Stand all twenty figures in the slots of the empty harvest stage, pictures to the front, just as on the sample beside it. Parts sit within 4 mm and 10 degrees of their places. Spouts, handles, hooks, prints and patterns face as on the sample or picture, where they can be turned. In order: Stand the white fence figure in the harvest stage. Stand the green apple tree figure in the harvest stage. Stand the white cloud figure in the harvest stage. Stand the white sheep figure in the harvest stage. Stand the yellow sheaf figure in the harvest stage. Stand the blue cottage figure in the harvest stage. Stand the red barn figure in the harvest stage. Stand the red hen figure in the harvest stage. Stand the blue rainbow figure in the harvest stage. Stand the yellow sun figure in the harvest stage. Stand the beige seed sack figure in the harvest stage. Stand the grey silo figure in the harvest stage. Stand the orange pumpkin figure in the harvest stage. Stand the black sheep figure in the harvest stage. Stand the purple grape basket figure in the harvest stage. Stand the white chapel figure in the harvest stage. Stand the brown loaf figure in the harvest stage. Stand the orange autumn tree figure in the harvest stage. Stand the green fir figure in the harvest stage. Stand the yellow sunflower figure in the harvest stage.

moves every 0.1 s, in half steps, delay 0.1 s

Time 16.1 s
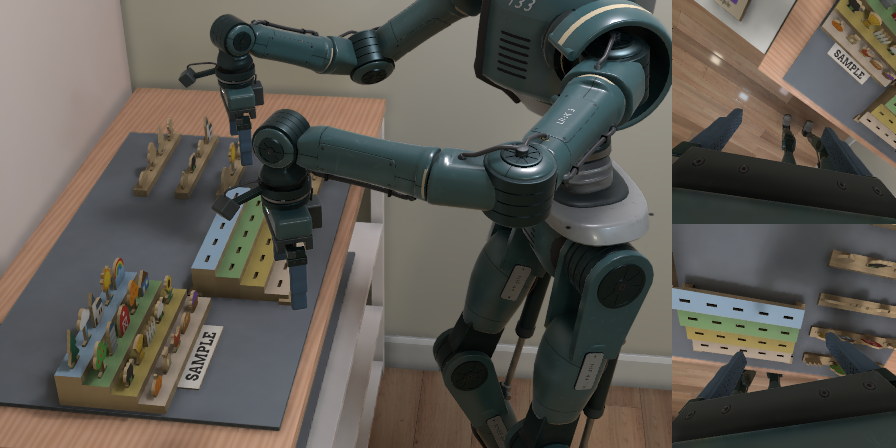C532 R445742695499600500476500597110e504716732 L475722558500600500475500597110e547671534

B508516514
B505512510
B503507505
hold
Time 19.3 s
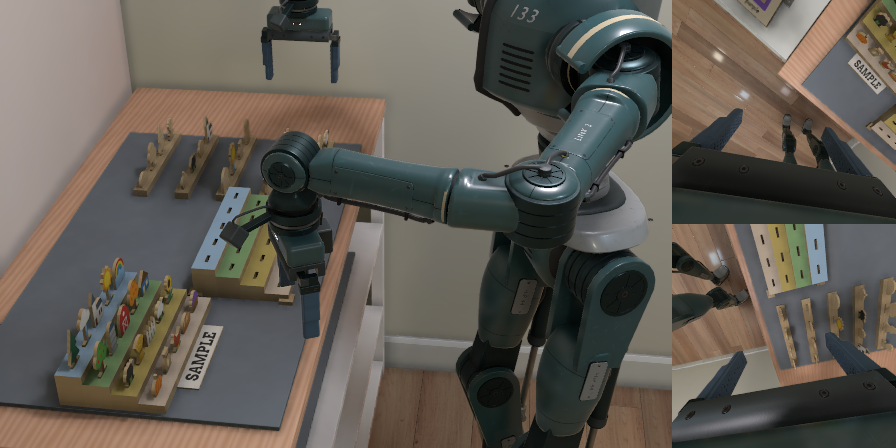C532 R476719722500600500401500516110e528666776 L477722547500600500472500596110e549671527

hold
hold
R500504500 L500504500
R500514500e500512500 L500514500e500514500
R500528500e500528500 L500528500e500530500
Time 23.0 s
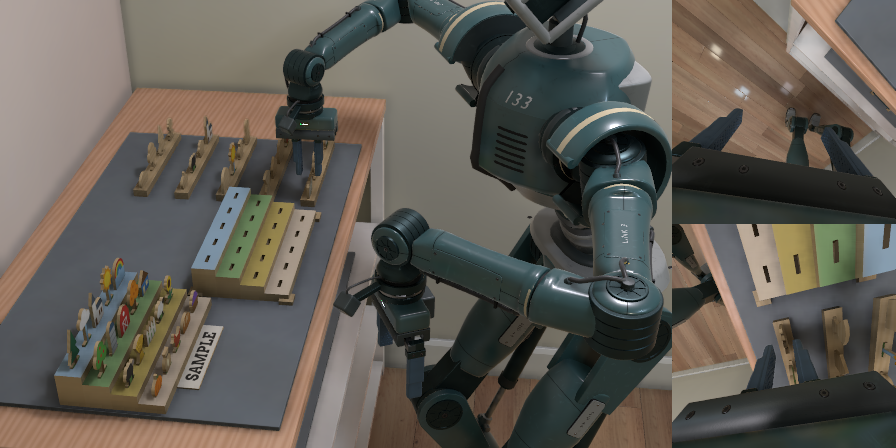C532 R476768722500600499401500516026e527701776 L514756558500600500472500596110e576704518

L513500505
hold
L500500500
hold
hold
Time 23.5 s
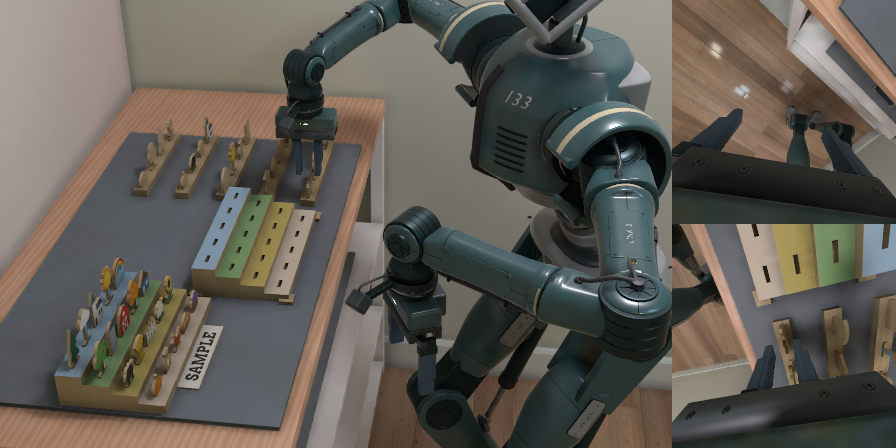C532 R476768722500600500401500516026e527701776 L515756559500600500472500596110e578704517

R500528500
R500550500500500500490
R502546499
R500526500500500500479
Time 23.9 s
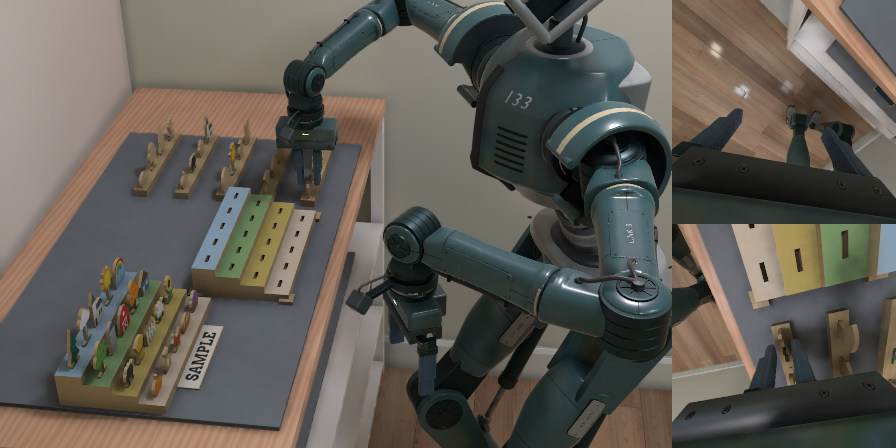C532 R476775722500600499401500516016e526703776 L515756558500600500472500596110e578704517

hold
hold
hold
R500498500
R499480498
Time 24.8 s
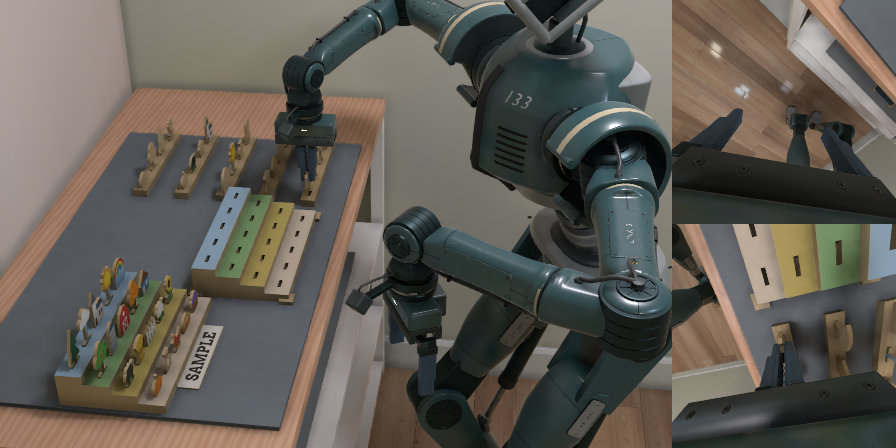C532 R475768718500600499401500516004e522703774 L515756559500600500472500596110e578704517

R459488391
R455500377
R453502374
R456504379e412518403
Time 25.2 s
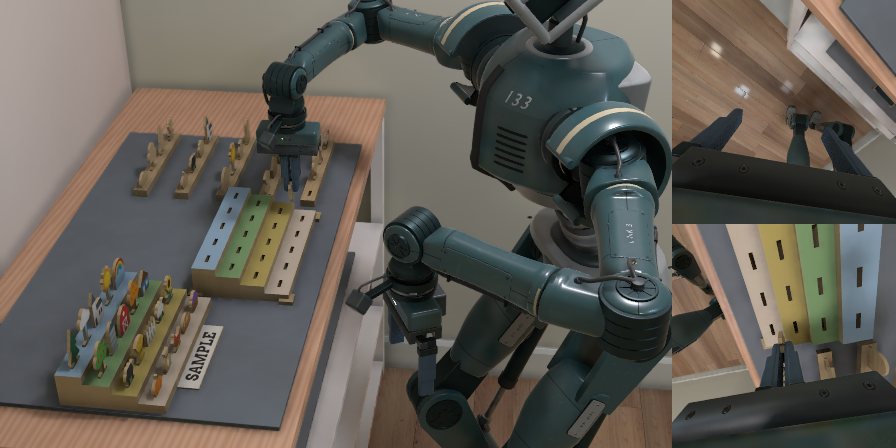C532 R466765695501600500401501516004e501710758 L515756558500600500472500596110e577704517

R461508390
R471518421
R482526453
R493520481
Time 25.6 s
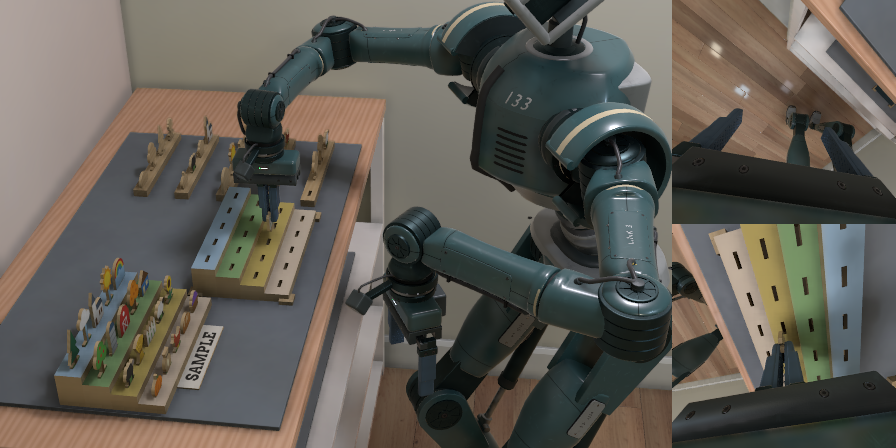C532 R459768675501600500401501516004e490713742 L515756558500600500472500596110e577705517

R497508495
R500502500
hold
hold
hold
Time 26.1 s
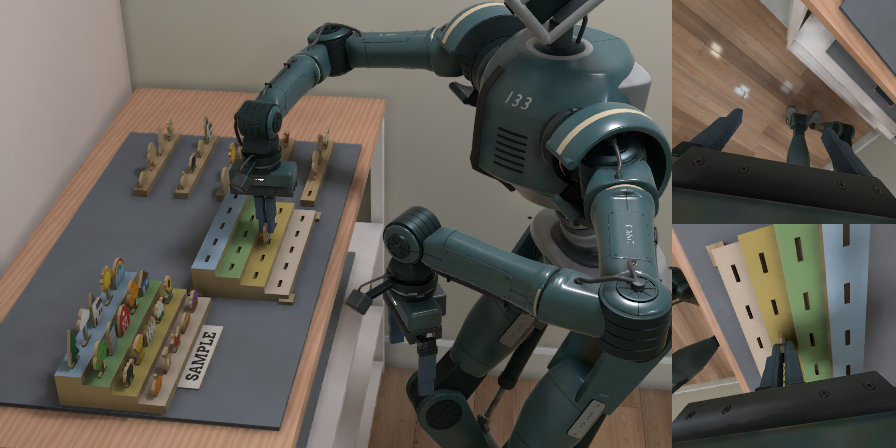C532 R458769673500600499401500516004e489713742 L515756558500600500472500596110e577705517

hold
R501502502
R501504502
R501508502
R501512502
R500514500
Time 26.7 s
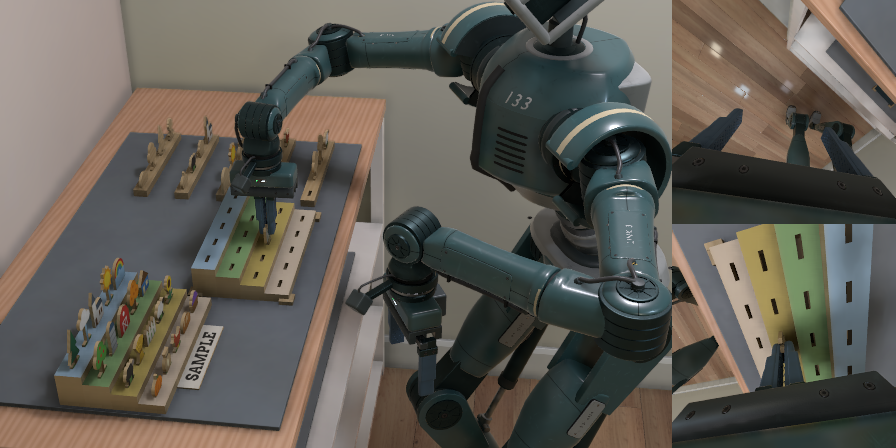C532 R459771673500600499401500516004e490714742 L515756558500600500472500596110e578705517

R500514500
R500510500
hold
hold
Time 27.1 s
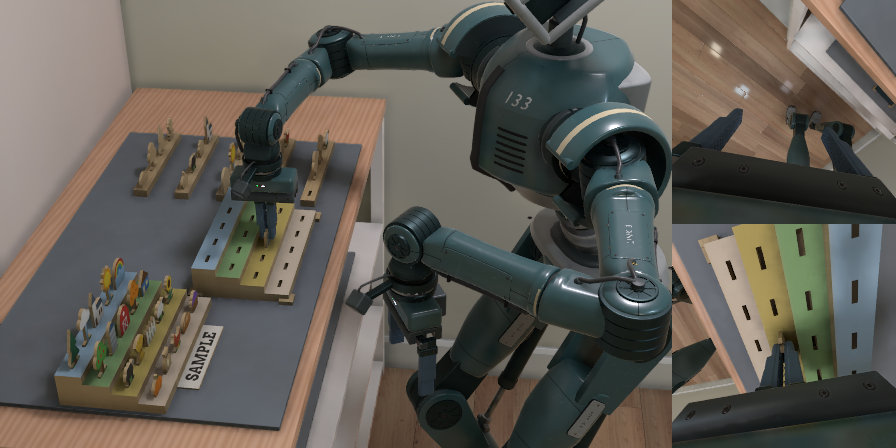C532 R459773673500600499401500516004e490715742 L515756558500600500472500596110e577705517

R500500500500500500511
hold
hold
hold
R500488500
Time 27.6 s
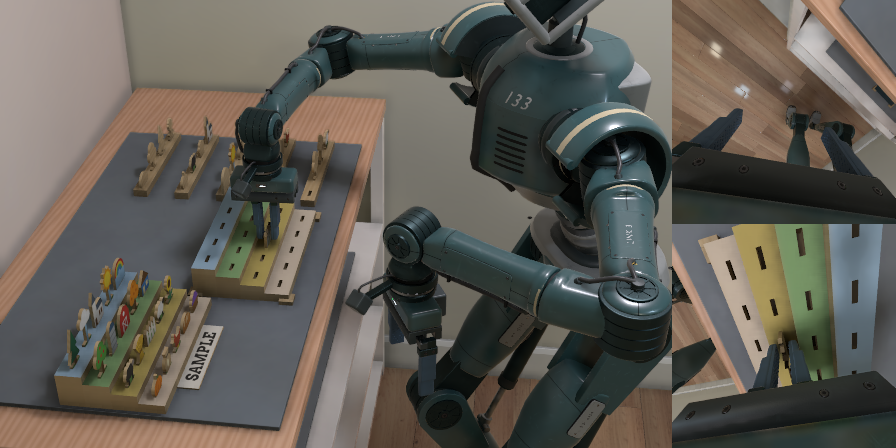C532 R459773673500600499401500516015e490715742 L515756558500600500472500596110e577705517

R500468500
R503454505500508500500
R505452515500522500500
R509462533500546500511
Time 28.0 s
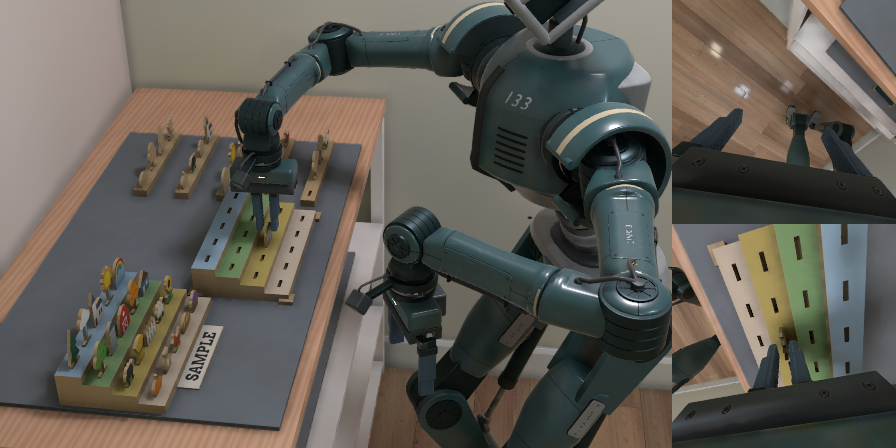C532 R459766674500600499402500520015e490712744 L515756558500600500472500596110e577705517

R518482556500576500500
R523496571500598500500
R525502581502610499500e551488565
R524500584502616499500e554480563
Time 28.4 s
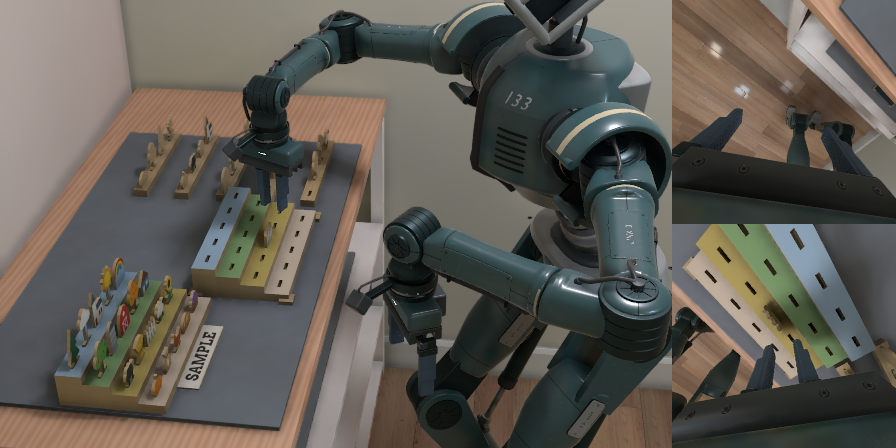C532 R463762686499600499429500570026e499710755 L515756559500600500472500596110e578704517

R526500583500616500500
R526500583500616500500
R526500583500616500500
R526500583500616500500
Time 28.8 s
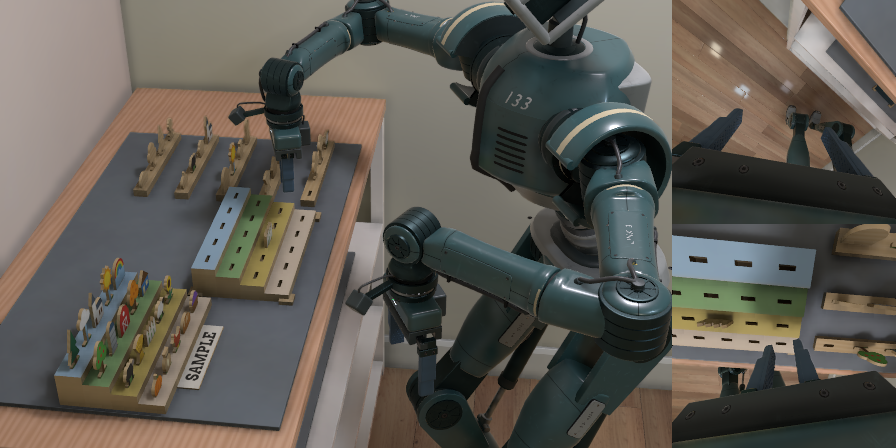C532 R468762704499600500506500600026e513706768 L515756558500600500472500596110e578705517

R526500583500616500500
R526500583500616500500
R526500583501616497500
R524500579501612497500
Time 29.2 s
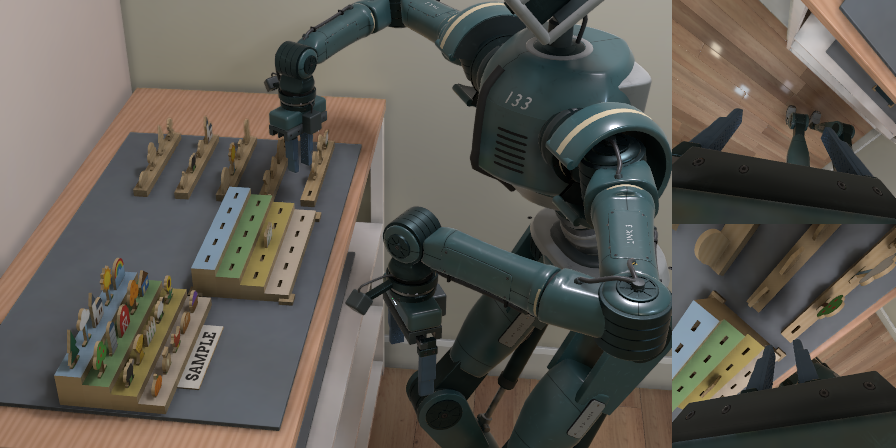C532 R474762722499600500579501561026e528701777 L515756558500600500472500596110e578705517

R523500576500608500500
R519502564501590502500
R514506544500562500500
R507508523502534499500
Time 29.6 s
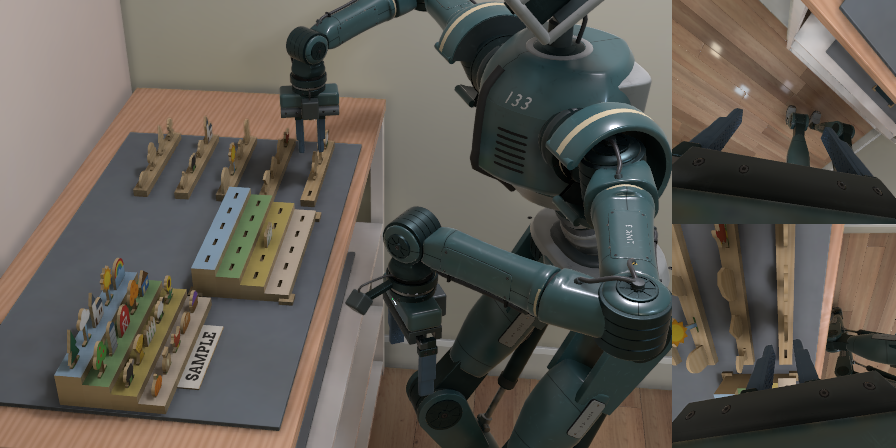C532 R478763737499600500600501494026e539695780 L515756558500600500472500596110e578705517

R502506510
R501502502500502500500
hold
hold
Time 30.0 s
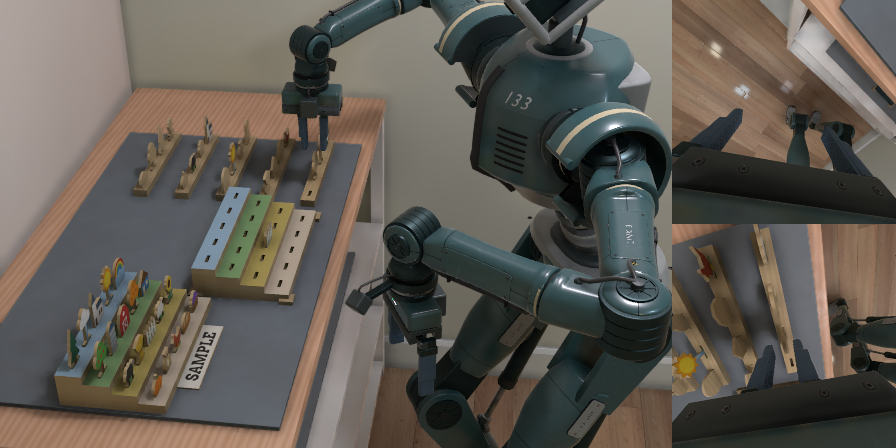C532 R479764739500600500599500484026e540695780 L515756558500600500472500596110e578705517

hold
R498526496
R499550494
R500558496
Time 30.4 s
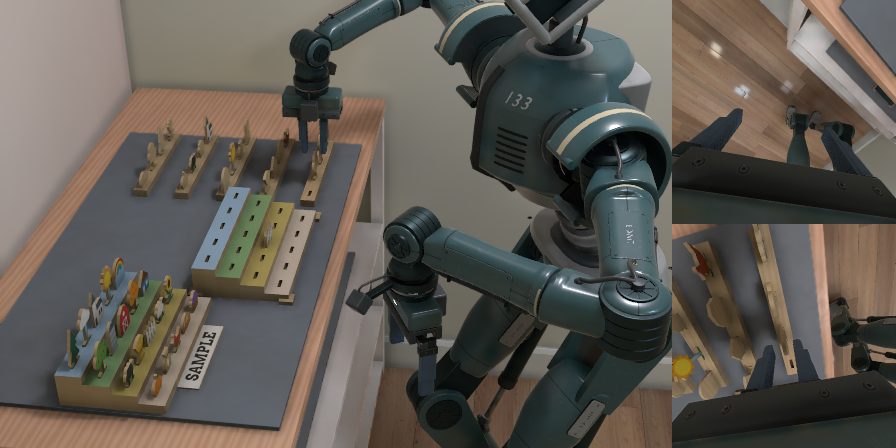C532 R479770738500600500599500485026e539696780 L515756558500600500472500596110e578705517

R502548499500500500489
R502534499
R500518500500500500477
R500508500
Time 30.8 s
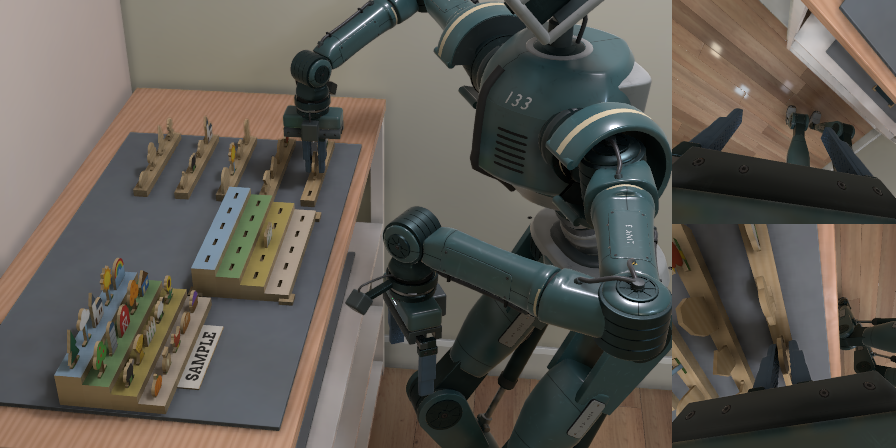C532 R479776738500600500599500485006e536697779 L515756558500600500472500596110e577705517

R500502500
hold
R500498500
R500480500
R497456495500494500500
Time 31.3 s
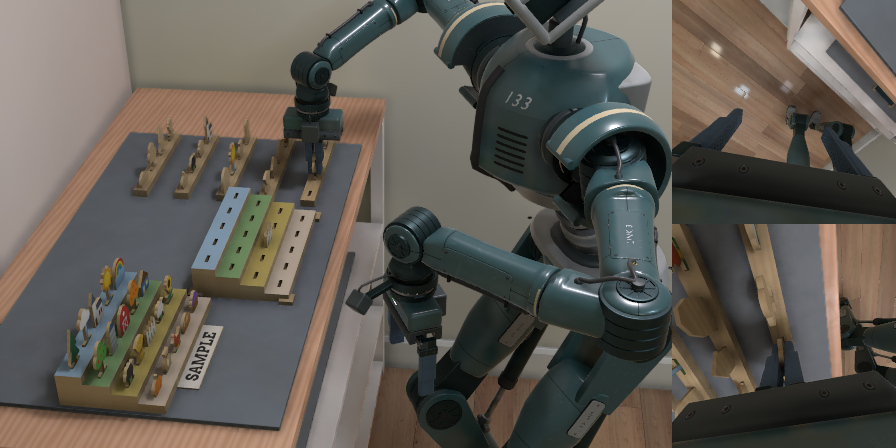C532 R479776738500600500599500485004e537697779 L515756558500600500472500596110e577705517

R491430476500476500500
R482420453500454500500
R471440425500426500500
R460470402500402500500
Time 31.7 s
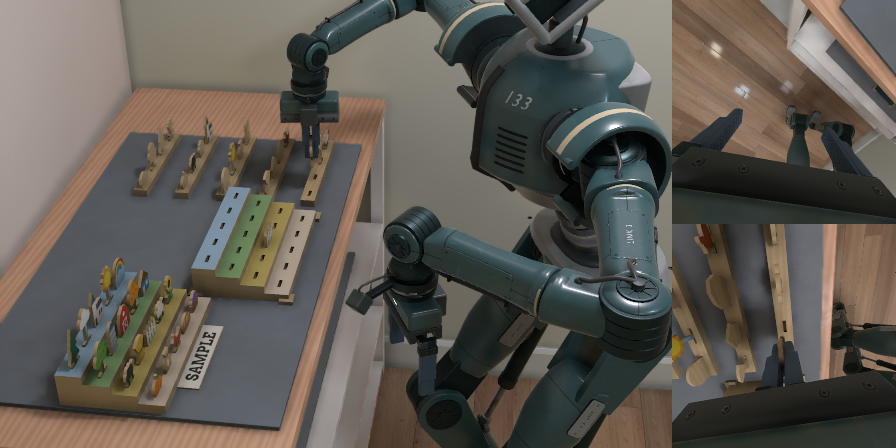C532 R476762731499600500600501508004e532699778 L515756558500600500472500596110e577705517

R456492388500388500500e394538453
R455498386500384500500e396530443
R455500386500384500500
R457502386500384500500
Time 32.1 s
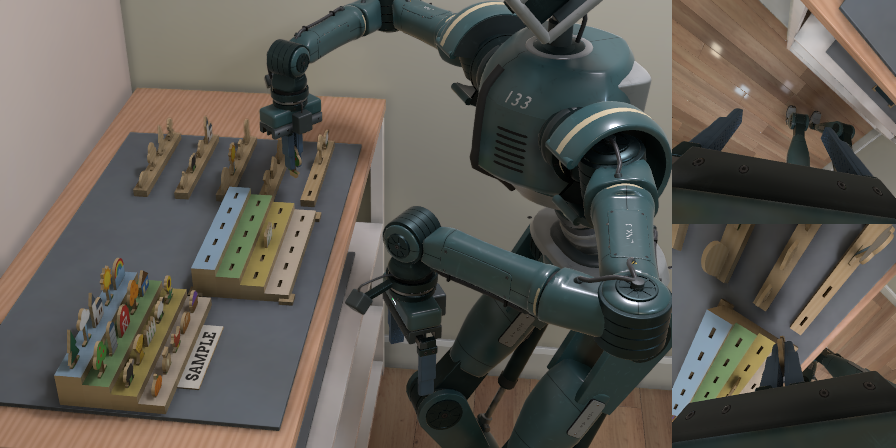C532 R467759708499600500562500578004e509706766 L515756558500600500472500596110e577705517

R457500386498384501500
R458500387498384501500
R456500388498384501500e429508406
R455500386500384500500e434498398
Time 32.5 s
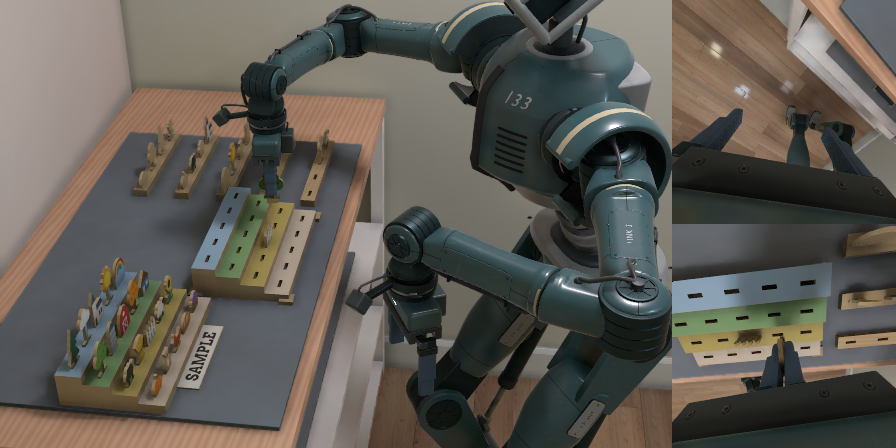C532 R458760684500600500482500598004e492710747 L515756558500600500472500596110e577704517

R455500386500384500500
R458502387498386501500
R461508399498396501500
R466518414498410501500
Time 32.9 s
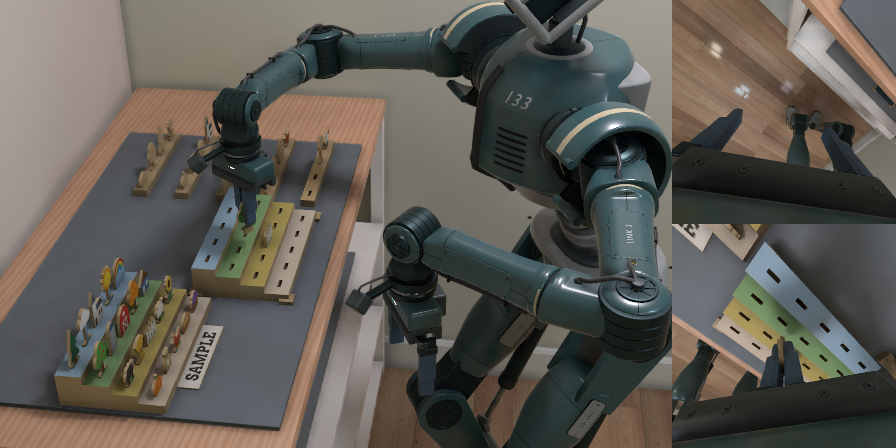C532 R449760660500600500415500553004e482710724 L515756558500600500472500596110e577704517

R477528442498438501500
R487532468498466501500
R495522489500486500500
hold
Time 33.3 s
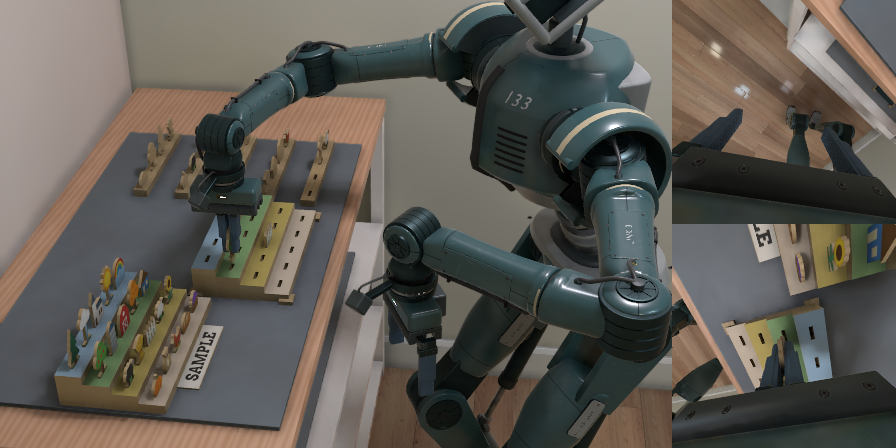C532 R444765649500600500401501516004e480712715 L515756558500600500472500596110e577704517

R500502500
hold
hold
hold
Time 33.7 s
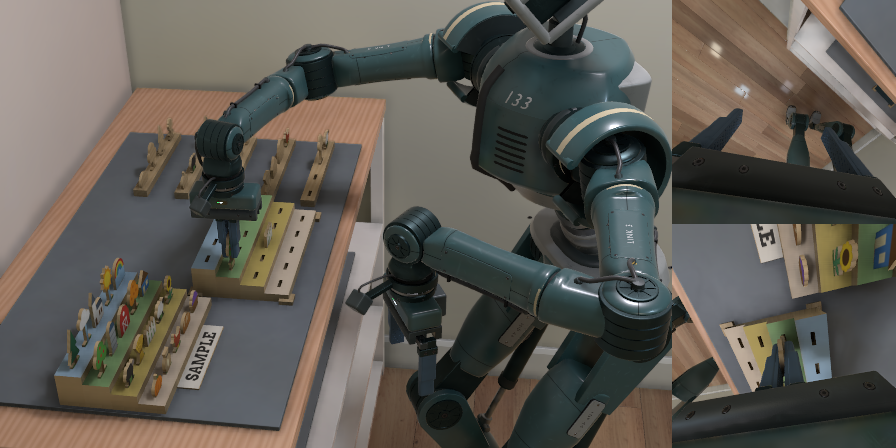C532 R444766649500600500401501516004e480712715 L515756558500600500472500596110e578704517

hold
R498500501
R497502499
hold
R499504498
R500508500
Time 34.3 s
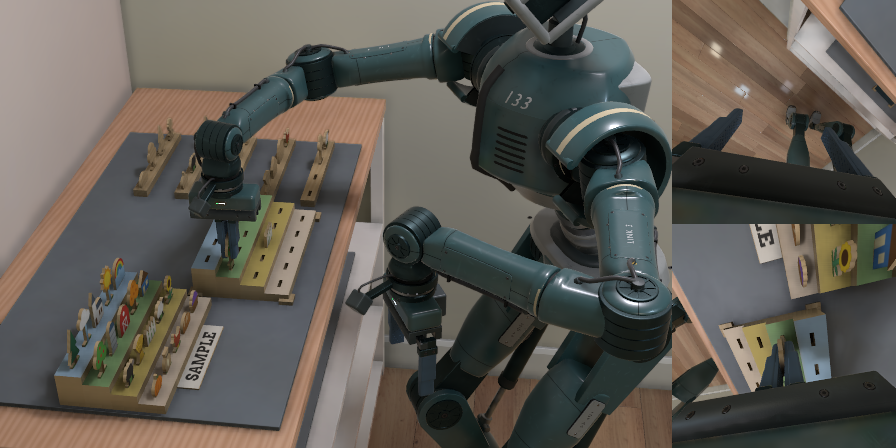C532 R444766648500600500401501516004e480713714 L515756558500600500472500596110e578704517

R500512500
R500514500
R500514500
hold
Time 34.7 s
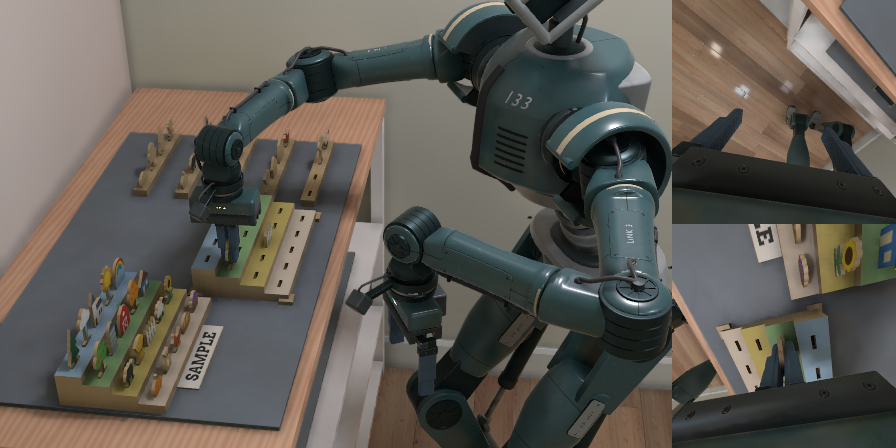C532 R444769648501600500401501516004e480714714 L515756558500600500472500596110e578704517

R500504500
hold
hold
R500502500500500500511
hold
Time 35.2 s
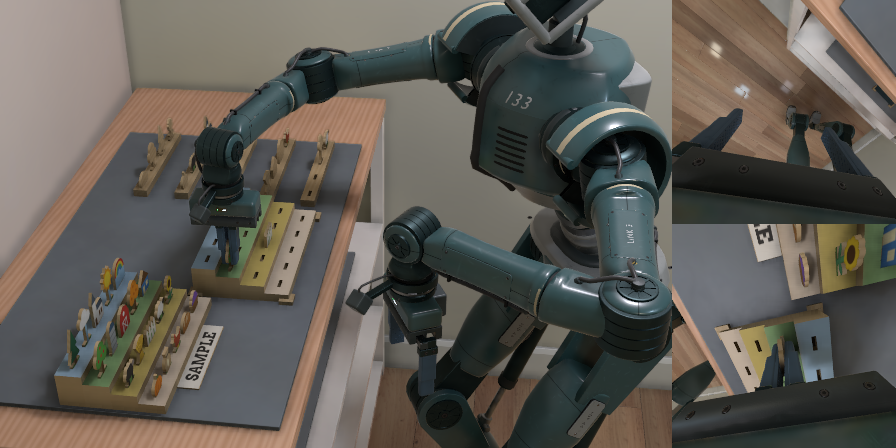C532 R444769648500600500401501516012e480714714 L515756558500600500472500596110e578704517

hold
hold
R500488500
R500468500e497478504
